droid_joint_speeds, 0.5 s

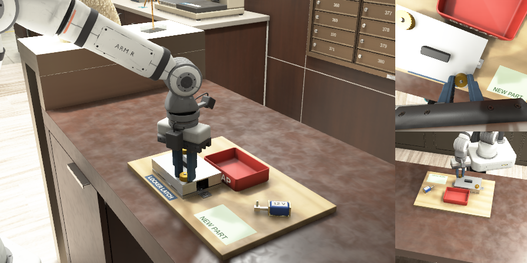R joints 39 15 108 0 58 -40, 427 -296 69, 0 0 -100, 2 -100 0, 23. Torso joints 370. Camera -272 -832 560, 74 53 -40, 57 -82 -2

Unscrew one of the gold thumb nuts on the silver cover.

[0.01, 0.00, 0.00, 0.01, 0.00, -2.25, 1.00, 0.000]
